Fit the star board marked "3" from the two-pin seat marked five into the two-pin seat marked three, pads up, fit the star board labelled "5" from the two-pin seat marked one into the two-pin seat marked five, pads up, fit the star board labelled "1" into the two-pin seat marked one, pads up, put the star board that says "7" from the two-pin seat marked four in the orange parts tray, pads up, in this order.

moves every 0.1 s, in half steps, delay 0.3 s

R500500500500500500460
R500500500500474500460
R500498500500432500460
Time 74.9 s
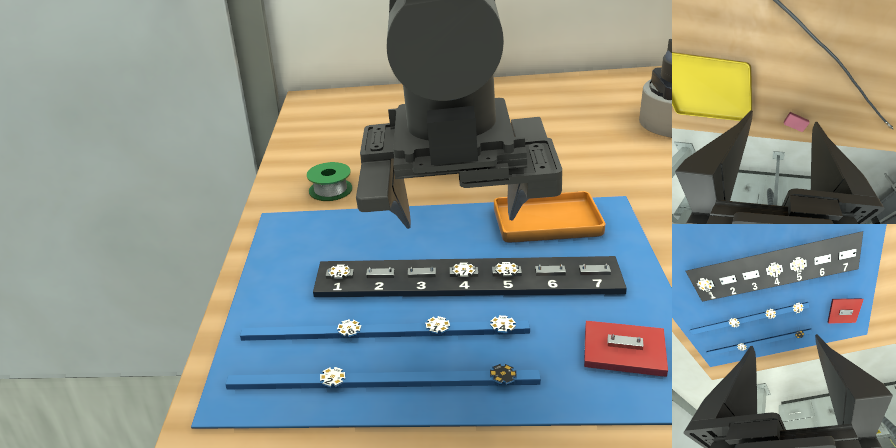C531 R514576376500600500600500491075 L662576363500600500600500492075

R500498500500400500500
R500500500500386500500
R500500500500382500500
R500500500498382501500
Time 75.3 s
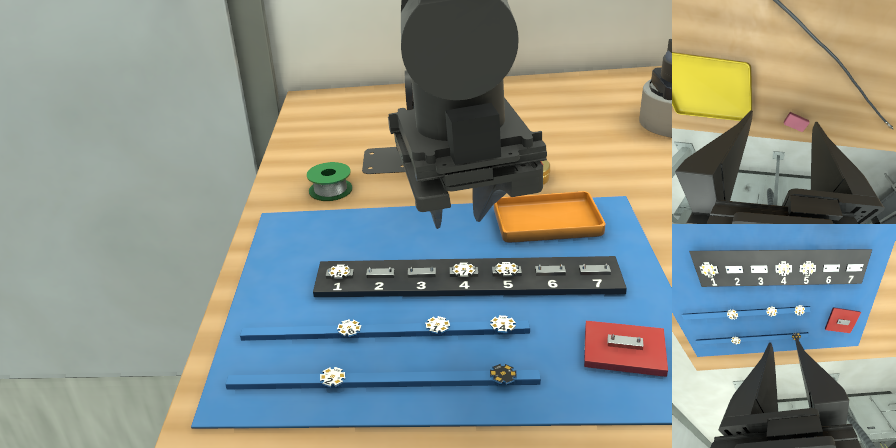C531 R514576376500600500598500518029 L662576363500600500600500492075

R503504505500404504500
R508510514502440512500
R514520522504468523500
R518530529505476529500
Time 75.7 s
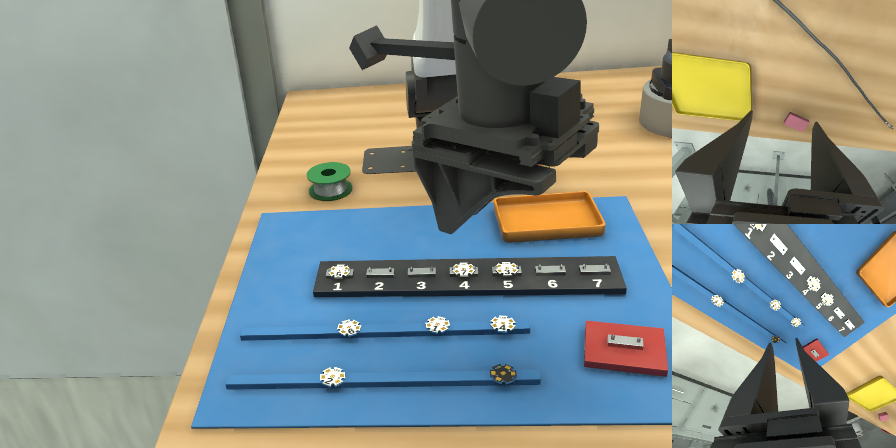C531 R514576376500600500560500580029 L662575363500600500600500492075

R521538534509476532500
R523538537510476534500
R525540537510476535500
R527544536510476535500
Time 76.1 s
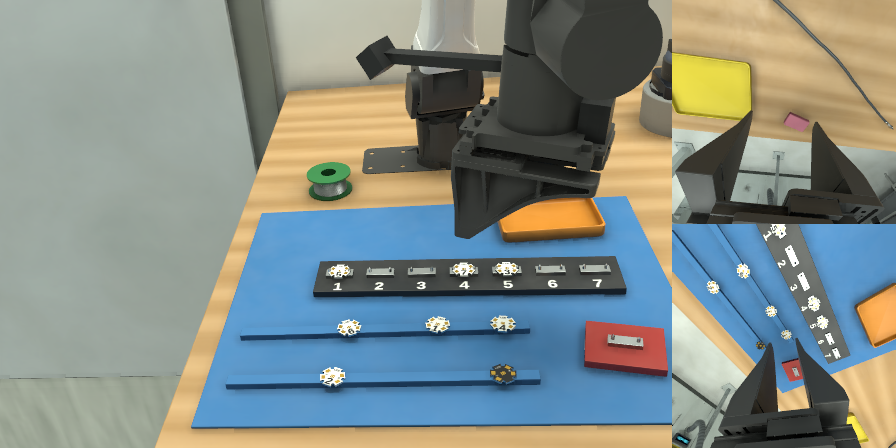C531 R516580381486599502539504592029 L662576363500600500600500492075

R527544536510476535500
R524544535510476535500
R518534529509480529500
R513524520505486522500
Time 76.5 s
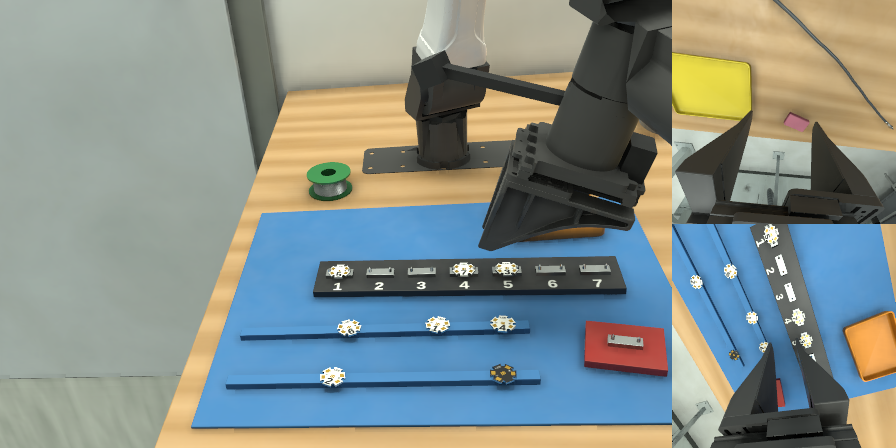C531 R520587387466594505525504597029 L662576363500600500600500492075

R509514511502492512500
hold
hold
hold
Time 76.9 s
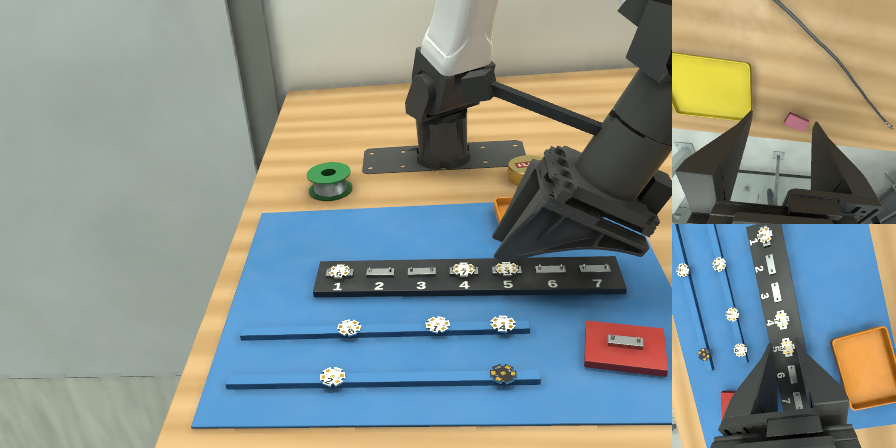C531 R524594393448585504511501599029 L662576363500600500600500492075

R495508496504498503500
R493516492506498503500
R494518494
R497516495
R498512497
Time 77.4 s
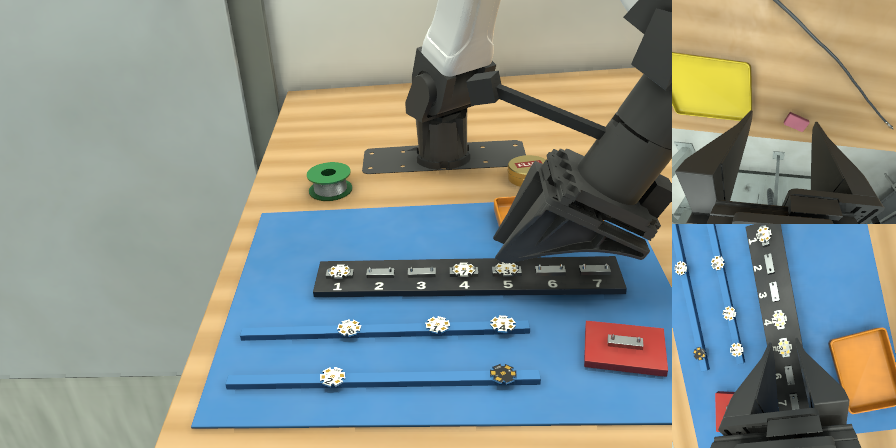C531 R525595393447585504509501600029 L662576363500600500600500492075

R498512497
hold
hold
hold
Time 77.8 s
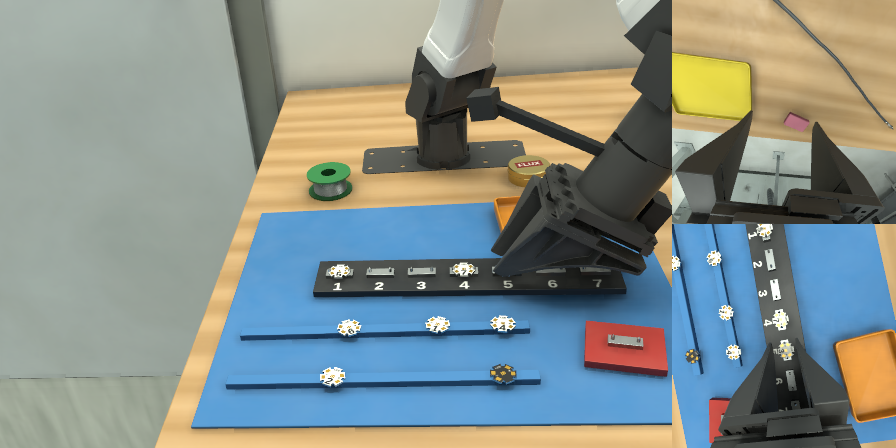C531 R524598393446584507509498600029 L662576363500600500600500492075

R499500498500498500488
hold
hold
hold
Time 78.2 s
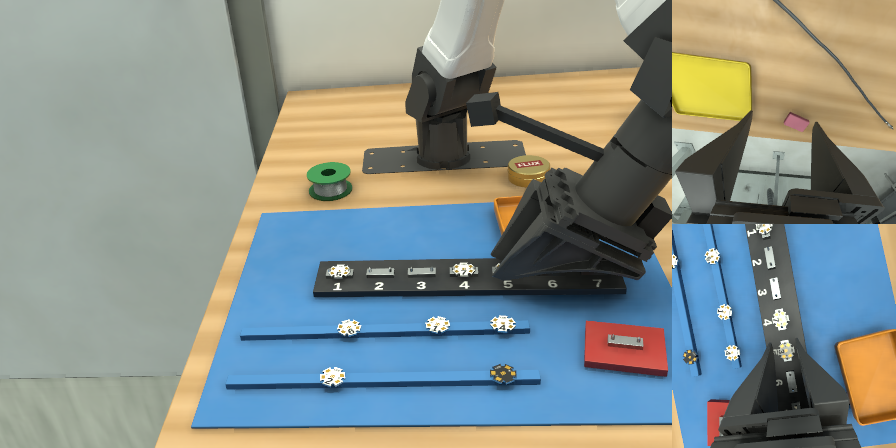C531 R524599392446584507509498600029 L662576363500600500600500492075

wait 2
R498488497498498501494
R495476496
R476470497500498500494
R451472502500500500500
R422482509
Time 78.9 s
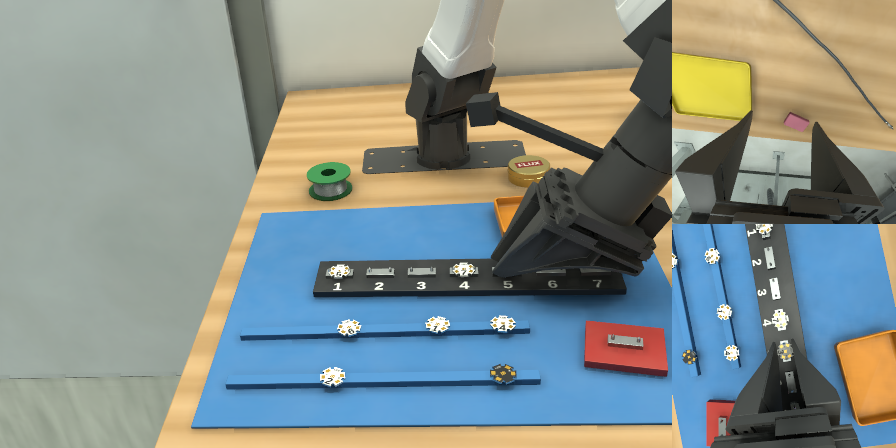C531 R524598393446584506509498600019 L662576363500600500600500492075

R410492511501502502500
R421506510
R444512506
R470512503
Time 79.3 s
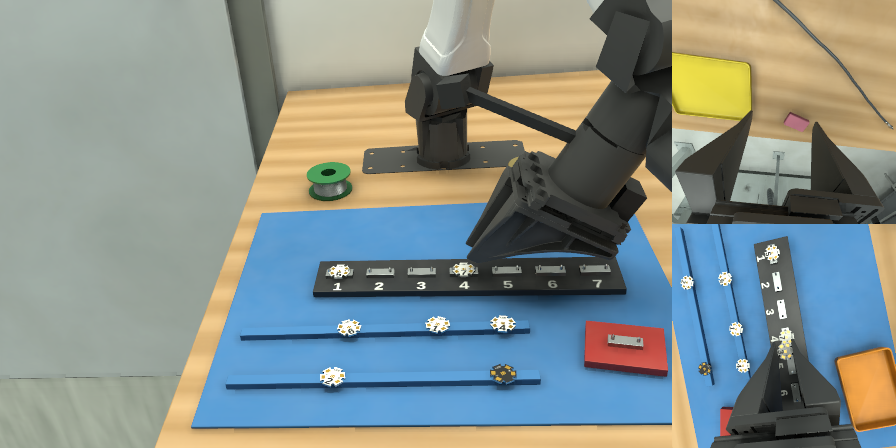C531 R516594393446584506509498600019 L662575363500600500600500492075

hold
R496500500
hold
hold
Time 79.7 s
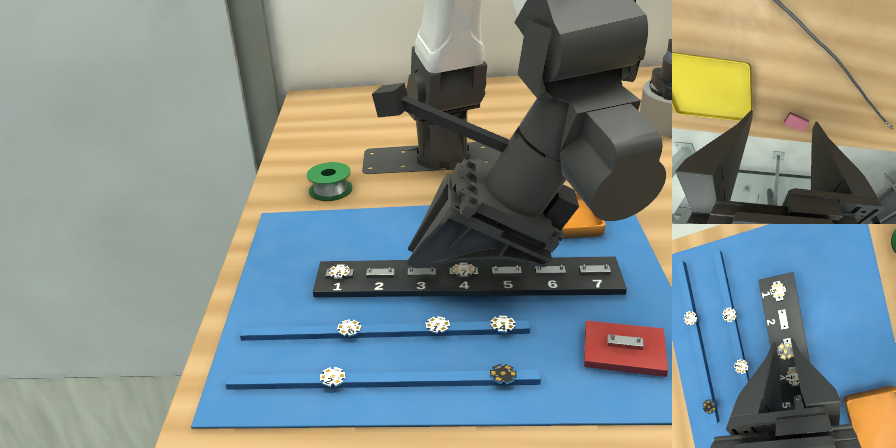C531 R505595394446584507510498599019 L662576363500600500600500492075

R503502501500498500500
R505506504500496500500
R504506503
hold
hold
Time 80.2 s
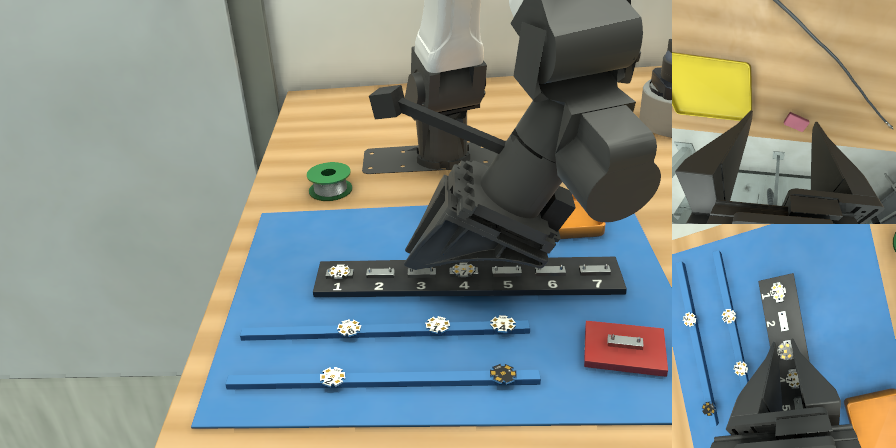C531 R505596395446584507510497600019 L662576363500600500600500492075

hold
R501504502
R501510502
R501510502
R500510500
